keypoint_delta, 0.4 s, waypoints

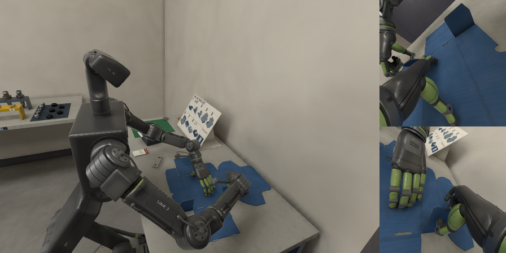R 234 726 762, 2 97 24, 10 -24 97, 33, tips 15 13 108, 16 78 107, 6 45 74, -10 40 66, -21 39 60. L 89 773 812, 3 100 -1, -47 2 88, 96, tips 15 37 105, 21 -130 107, 4 -130 108, -13 -131 105, -30 -124 85. Base. Camera 1569, 2 45 89, 100 -5 0

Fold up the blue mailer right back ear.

R501521527494498476517512464t502503499i500500500m500499500r500499500l500500500 L500517500491493508491505509t501494505i500501501m499518509r500500500l500500499 B500500500
